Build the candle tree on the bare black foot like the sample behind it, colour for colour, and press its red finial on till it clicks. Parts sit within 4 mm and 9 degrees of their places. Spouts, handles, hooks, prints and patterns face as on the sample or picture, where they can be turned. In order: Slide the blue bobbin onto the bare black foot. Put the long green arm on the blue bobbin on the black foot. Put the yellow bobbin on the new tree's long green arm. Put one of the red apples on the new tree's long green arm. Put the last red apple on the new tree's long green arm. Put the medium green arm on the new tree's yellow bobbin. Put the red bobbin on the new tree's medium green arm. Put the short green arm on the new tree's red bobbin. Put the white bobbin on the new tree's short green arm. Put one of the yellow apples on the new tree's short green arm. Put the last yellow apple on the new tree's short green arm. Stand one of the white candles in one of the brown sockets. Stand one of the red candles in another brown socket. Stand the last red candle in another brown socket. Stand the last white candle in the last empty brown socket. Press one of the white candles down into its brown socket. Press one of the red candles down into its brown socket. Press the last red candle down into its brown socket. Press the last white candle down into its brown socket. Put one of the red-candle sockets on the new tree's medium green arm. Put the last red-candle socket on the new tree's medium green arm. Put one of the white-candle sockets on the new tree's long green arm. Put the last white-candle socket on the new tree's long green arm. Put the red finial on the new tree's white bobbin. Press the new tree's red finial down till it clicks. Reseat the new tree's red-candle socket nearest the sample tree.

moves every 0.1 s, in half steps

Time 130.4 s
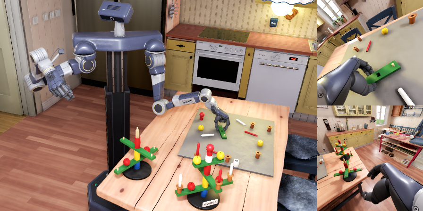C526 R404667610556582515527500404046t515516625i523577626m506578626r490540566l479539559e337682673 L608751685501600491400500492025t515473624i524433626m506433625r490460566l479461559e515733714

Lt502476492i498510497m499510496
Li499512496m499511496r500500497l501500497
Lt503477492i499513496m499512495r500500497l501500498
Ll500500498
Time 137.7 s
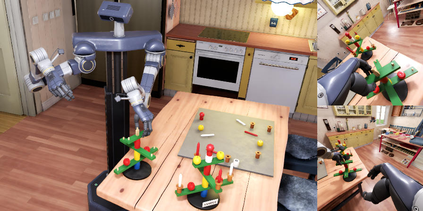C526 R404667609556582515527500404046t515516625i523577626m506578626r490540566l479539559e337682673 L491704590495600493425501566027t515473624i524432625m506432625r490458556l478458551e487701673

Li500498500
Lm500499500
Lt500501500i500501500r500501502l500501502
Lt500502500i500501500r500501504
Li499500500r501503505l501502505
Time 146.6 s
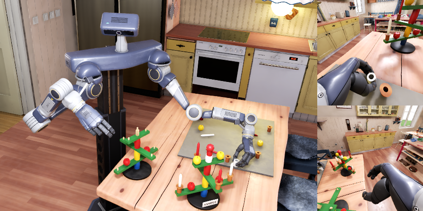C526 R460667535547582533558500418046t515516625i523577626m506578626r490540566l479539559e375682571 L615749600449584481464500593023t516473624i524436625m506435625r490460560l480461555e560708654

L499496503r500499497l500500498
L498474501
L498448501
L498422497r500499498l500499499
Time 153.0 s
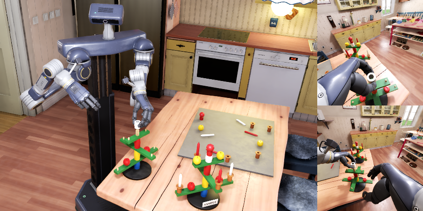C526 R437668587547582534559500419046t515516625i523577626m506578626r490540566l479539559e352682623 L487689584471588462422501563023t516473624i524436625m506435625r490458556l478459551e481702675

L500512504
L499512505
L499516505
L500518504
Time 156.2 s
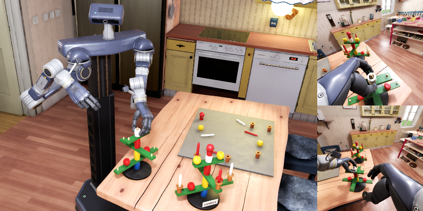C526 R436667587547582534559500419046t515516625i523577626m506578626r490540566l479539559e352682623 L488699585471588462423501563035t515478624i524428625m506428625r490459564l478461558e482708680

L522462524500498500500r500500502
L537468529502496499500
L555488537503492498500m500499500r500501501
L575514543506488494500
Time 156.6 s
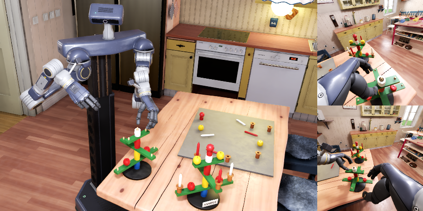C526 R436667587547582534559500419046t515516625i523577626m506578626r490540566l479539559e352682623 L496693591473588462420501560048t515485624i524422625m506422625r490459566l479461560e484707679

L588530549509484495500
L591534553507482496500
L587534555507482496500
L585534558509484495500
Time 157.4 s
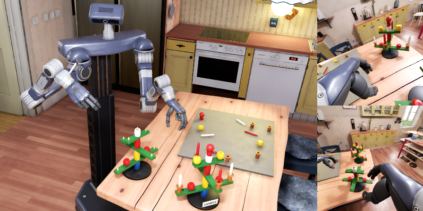C526 R436667587547582534559500419046t515516625i523577626m506578626r490540566l479539559e352682623 L534709615488594468407501538048t515485624i524422625m507422625r490460566l479461560e495719691

L571534574508482498500
L567536576508482498500
L567536579511482498500
L564536583511482498500
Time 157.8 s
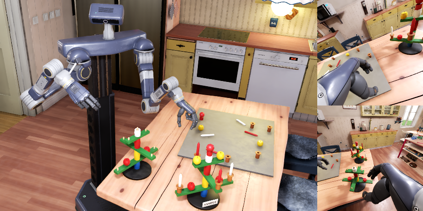C526 R436667587547582534559500419046t515516625i523577626m506578626r490540566l479539559e352682623 L550717632494596474403501524048t515485624i524422625m507422625r490460566l479461560e499724698

L558536584511482498500
L555536586509482499500
L554536589509482499500
L551536591509482499500
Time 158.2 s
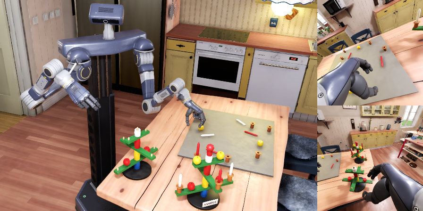C526 R436667587547582534559500419046t515516625i523577626m506578626r490540566l479539559e352682623 L563725650498598480401500511048t515485624i524422625m507422625r490460566l479461560e500729707

L546534591511484498500
L543534593509484499500
L538534594509482499500
L533532592509484499500
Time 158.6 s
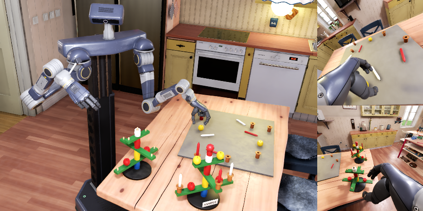C526 R437667587547582534559500419046t515516625i523577626m506578626r490540566l479539559e352682623 L573733671501599487400500498048t515485624i524422625m507422625r490460566l479461560e499732715

L527526579507486500500
L520520560505490501500
L511512538503494501500
hold
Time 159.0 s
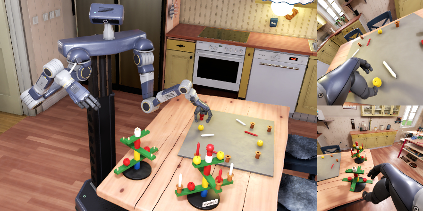C526 R437667587547582534559500419046t515516625i523577626m506578626r490540566l479539559e352682623 L577738684501600491400500490048t515485624i524422625m507422625r490460566l479461560e498734719

hold
hold
hold
L499516503
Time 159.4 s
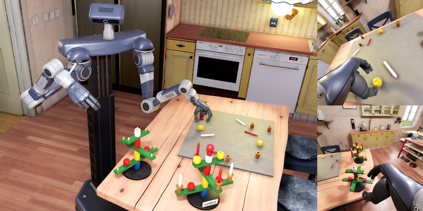C526 R437667587547582534559500419046t515516625i523577626m506578626r490540566l479539559e352682623 L577738684501600491401500490048t515485624i524422625m507422625r490460566l479461560e498734720

L499534503
L497540502
L498538501500500500500
L500534500
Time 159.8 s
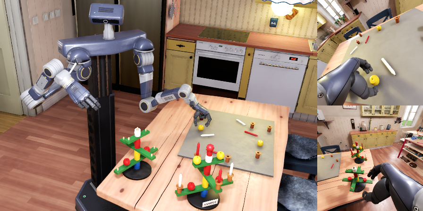C526 R437667587547582534559500419046t515516625i523577626m506578626r490540566l479539559e352682623 L577746684501600491401500490048t515485624i524422625m507422625r490460566l479461560e494736723

L498526501
L499514503
hold
hold
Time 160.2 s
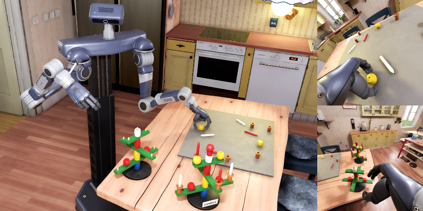C526 R437667587547582534559500419046t515516625i523577626m506578626r490540566l479539559e352682623 L577750684501600491401500490048t515485624i524422625m507422625r490460566l479461560e493736725

hold
Lt500491500i500508500m500509500
Lt500488500i500512500m500512500
Lt500488500i500512500m500512500
Lt500495500i500504500m500506500
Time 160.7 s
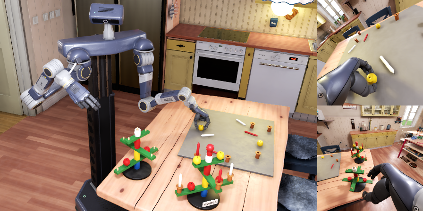C526 R437667587547582534559500419046t515516625i523577626m506578626r490540566l479539559e352682623 L577749684501600491401500490029t515476624i524432625m507432626r490460566l479461560e493736725

Lt500499499m500502499
Lt501489497i499504499m500505497r500500498l500499498
Lt501480494i498509497m499509496r500500497l501500497
Lt501478494i498510497m499510496r500500497l501500497
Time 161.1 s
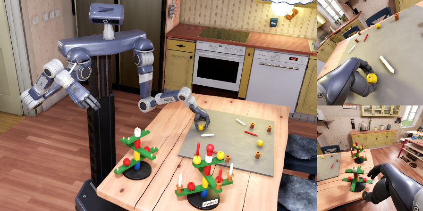C526 R437667587547582534559500419046t515516625i523577626m506578626r490540566l479539559e352682623 L577749684501600491401500490027t516474624i524433625m506433625r490460565l479461558e493736725

Li499511497m499511496r500500497l501499497
Lm500511496r500500497l501499497
Lr500500497
Lr500500497l500500498
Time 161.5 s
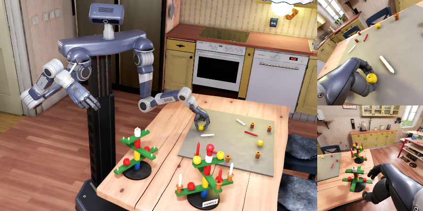C526 R437667587547582534559500419046t515516625i523577626m506578626r490540566l479539559e352682623 L577749684501600491401500490025t515474624i524434625m506433625r490460560l479460554e493736725

hold
L500488500r500499497l500500498
L498468497500502500500
L492456475500510500500
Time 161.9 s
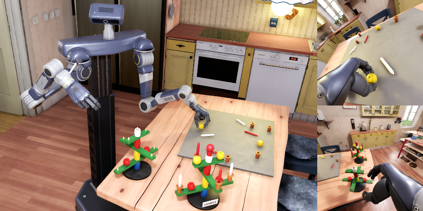C526 R437667587547582534559500419046t515516625i523577626m506578626r490540566l479539559e352682623 L577745683501600491400500491025t515474624i524434625m506433625r490459557l479460552e494736724

L481458441500522500500r500499499l500499499
L472460419500532500500
L468460412500536500500
L463458412500536500500r499499499l500499499
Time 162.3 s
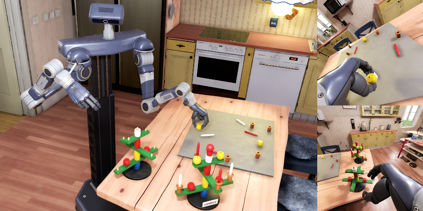C526 R437667587547582534559500419046t515516625i523577626m506578626r490540566l479539559e352682623 L570736665499600492401500515025t515474624i524434625m506433625r490459557l478459551e498733716

L461458416500536500500
L458458420500536500500
L454458420498536501500
L451458424498536501500
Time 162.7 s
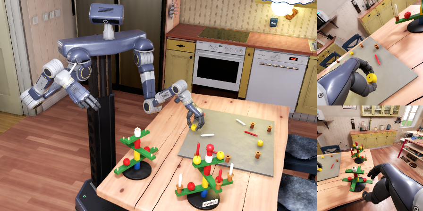C526 R437667587547582534559500419046t515516625i523577626m506578626r490540566l479539559e352682623 L560727646497600492409500542025t515474624i524434625m506433625r490458556l478458551e501729707

L450458425499536498500
L447458429499536498500
L442458432498536501500
L440458436498536501500
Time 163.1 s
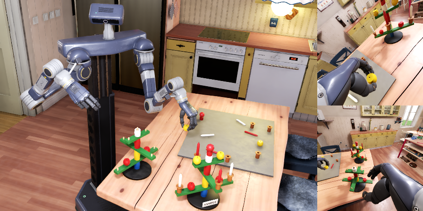C526 R436667587547582534559500419046t515516625i523577626m506578626r490540566l479539559e352682623 L547718630495600493424501566025t515474624i524434625m506433625r490458556l478458551e503723699

L438458437498536501500
L435458439498536501500
L431458441500536500500
L429458445500536500500
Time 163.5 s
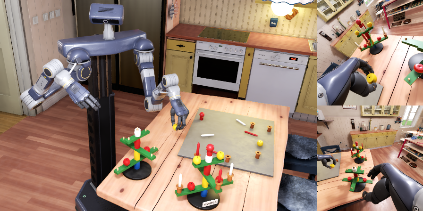C526 R437667587547582534559500419046t515516625i523577626m506578626r490540566l479539559e352682623 L532709616494600495446500584025t515474624i524434625m506433625r490458556l478458551e503716690

L426458447497536499500
L422458449497536499500
L421458452498534501500
L422458456498534501500
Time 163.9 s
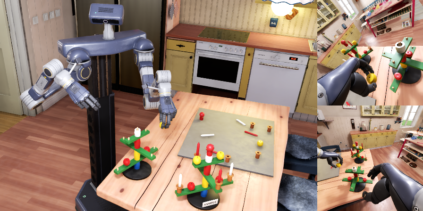C526 R436667587547582534559500419046t515516625i523577626m506578626r490540566l479539559e352682623 L514700604492600497470501595025t515474624i524434625m506433625r490458556l478458551e500708681

L421462462498532501500
L433468471498528501500
L451476481498520501500
L473484491498512501500
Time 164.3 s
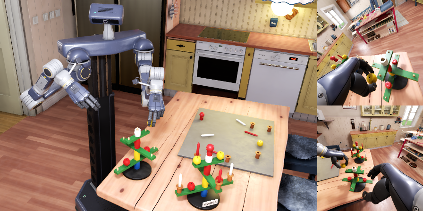C526 R436667587547582534559500419046t515516625i523577626m506578626r490540566l479539559e352682623 L501693598492600498489502599025t515474624i524434625m506433625r490458556l478458551e497701676

L490492499
L499498503
hold
hold
L487504494501500502500
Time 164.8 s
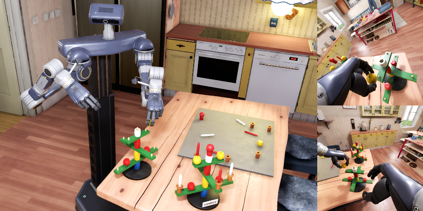C526 R437667587547582534559500419046t515516625i523577626m506578626r490540566l479539559e352682623 L500693597491600497490502599025t515474624i524434625m506433625r490458556l478458551e497700675

L476510487502500503500
L480512491
L491510496
L498508501
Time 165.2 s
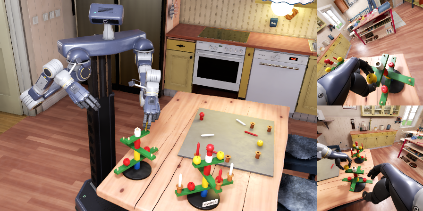C526 R436667587547582534559500419046t515516625i523577626m506578626r490540566l479539559e352682623 L496696595490599498490501599025t515474624i524434625m506433625r490458556l478458551e495700675

L500508504
L500506504
L500506504
L501506506497500502500
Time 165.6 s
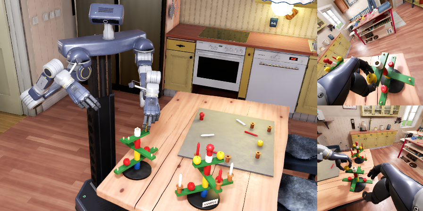C526 R437667587547582534559500419046t515516625i523577626m506578626r490540566l479539559e352682623 L496698595490599498490501599025t515474624i524434625m506434625r490458556l478458551e495702676

L501506506495500503500
L501508506495500503500
L501510506496500505500
L500516504498500504500
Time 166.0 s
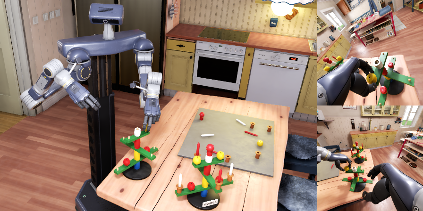C526 R436667587547582534559500419046t515516625i523577626m506578626r490540566l479539559e352682623 L496699595487599494490505599025t515474624i524434625m506434625r490458556l478458551e494704678

L500520504
L499512503502500499500
L498500501504500495500
L497494499506500494500
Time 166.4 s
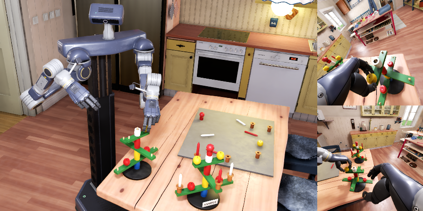C526 R436667587547582534559500419046t515516625i523577626m506578626r490540566l479539559e352682623 L496700595489599496490503599025t515474624i524434625m506434625r490458556l478458551e494705678

L497494499507500496500
Lt501479493i497510497m500510497r500499500
hold
hold
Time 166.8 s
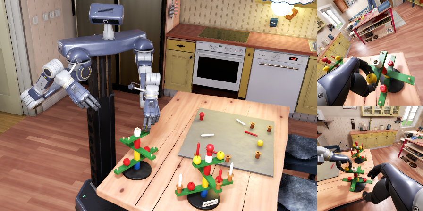C526 R437667587547582534559500419046t515516625i523577626m506578626r490540566l479539559e352682623 L496700595490600499490500599025t515474624i523434625m506433625r490457556l478458551e494703677

Lt501484496i499508498m500508498
Lt500495499i500503499m500503499
Lt500501500i500499500m500499500
Lt500502500i500498500m500498500
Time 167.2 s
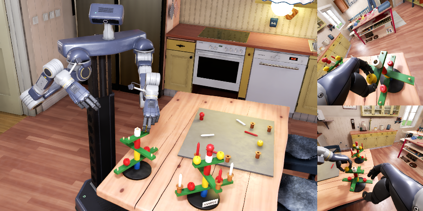C526 R437667587547582534559500419046t515516625i523577626m506578626r490540566l479539559e352682623 L496700595490600498490501599029t515476624i524433625m506432626r490457556l478458551e494703677

Lt500502500i500497500m500497500
Li500498500
L502498503i500499500
Lm500499500r500502502l500501502
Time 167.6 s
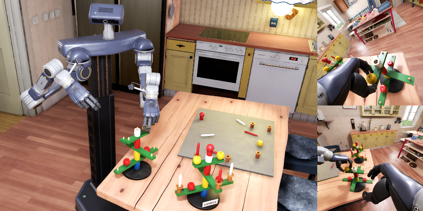C526 R436667587547582534559500419046t515516625i523577626m506578626r490540566l479539559e352682623 L496700595490600498490501599032t515477624i524431625m506430626r490457556l478458551e494703677

Li500499500r500503504l500501503
Lr500502507l501502506
Ll501501503
L500494504t500505501i500495501m500495500r500501503
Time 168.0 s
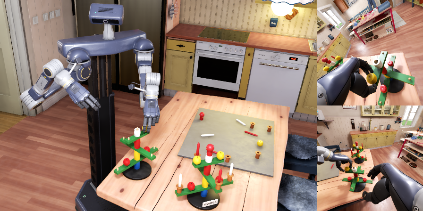C526 R436667587547582534559500419046t515516625i523577626m506578626r490540566l479539559e352682623 L496700595490600498490501599033t515477624i524430625m506429626r490460563l478460556e494703677

L502476503t500507501i500492501m500492500r500500502l500500502
L505458504t500506500i500493500r500500502
L515446502500498500500
L533446501500496500500r500500502l500500502
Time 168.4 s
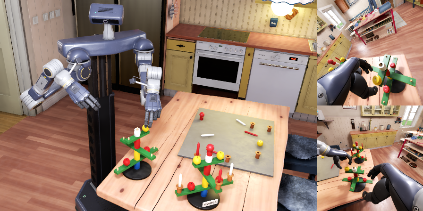C526 R436667587547582534559500419046t515516625i523577626m506578626r490540566l479539559e352682623 L499690595490600498489501599048t514484624i524422625m506422626r490460565l478460558e495698674

L563464496500490500500
L592486493500484500500
L605498492500482500500
L606504494499482498500l501501501
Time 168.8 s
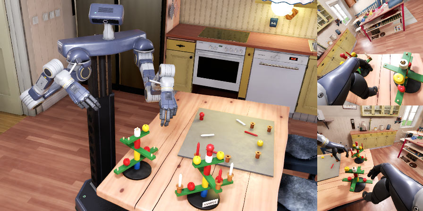C526 R437667587547582534559500419046t515516625i523577626m506578626r490540566l479539559e352682623 L519688592491600498477500597048t515484624i524422625m506421626r490460566l478460559e503691672

L604508498499480498500
L604512502500480500500
L604512505499480498500
L604514509499480498500
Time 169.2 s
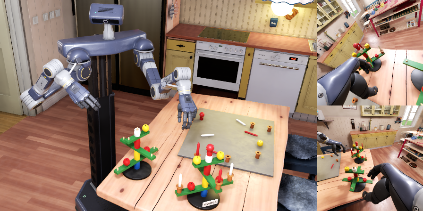C526 R436667587547582534559500419046t515516625i523577626m506578626r490540566l479539559e352682623 L542691592492600497463500593048t515484624i524422625m506421626r490460566l479461560e512687674

L604516514498480501500
L604518516497478499500
L602520522499478498500
L600520526499478498500
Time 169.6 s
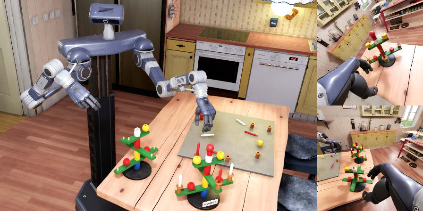C526 R437667587547582534559500419046t515516625i523577626m506578626r490540566l479539559e352682623 L565695595492600495448500586048t515484624i524422625m506421626r490460566l479461560e520684677

L597520532499476498500
L596524538500476500500
L594524543500478500500
L592524547499476498500
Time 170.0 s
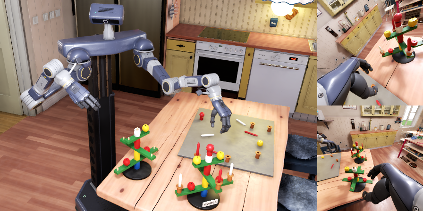C526 R437667587547582534559500419046t515516625i523577626m506578626r490540566l479539559e352682623 L587701603493600494434500575048t515484624i524422625m506421626r490460566l479461560e528681681

L589526554499476498500
L585526558500476500500
L579526564500476500500
L575526569499476498500
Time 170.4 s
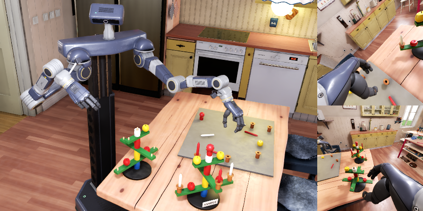C526 R437667587547582534559500419046t515516625i523577626m506578626r490540566l479539559e352682623 L605707615494600492421500561048t515484624i524422625m506421626r490460566l479461560e535681687

L571528574501476497500
L568528578502476499500
L563528581500478500500
L558530587500478500500
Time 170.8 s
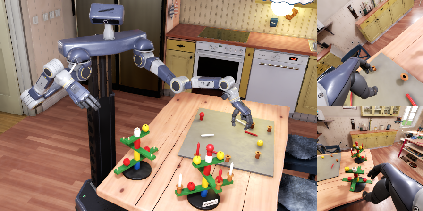C526 R437667587547582534559500419046t515516625i523577626m506578626r490540566l479539559e352682623 L621713632496600492411500546048t515484624i524422625m506421626r490460566l479461560e540685694

L552528590500478500500
L548528590500478500500
L545528592500478500500
L541528594502480499500
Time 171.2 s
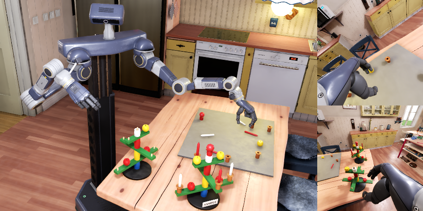C526 R437667587547582534559500419046t515516625i523577626m506578626r490540566l479539559e352682623 L632720652497600491405500531048t515484624i524422625m506421626r490460566l479461560e543691701

L538528596502480499500
L533528597500480500500
L527530598500480500500
L525528599500482500500
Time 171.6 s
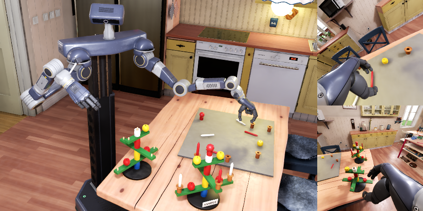C526 R437667587547582534559500419046t515516625i523577626m506578626r490540566l479539559e352682623 L639727673498600491401500516048t515484624i524422625m506421626r490460566l479461560e545697710

L524530600500482500500
L521530600500482500500
L516532596502484499500
L514532588502486499500
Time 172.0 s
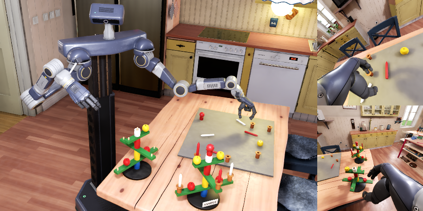C526 R437667587547582534559500419046t515516625i523577626m506578626r490540566l479539559e352682623 L644734694500600492400500503048t515484624i524422625m506421626r490460566l479461560e545702718

L509528565500488500500
L504522542
L501512521500498500500
L499502505
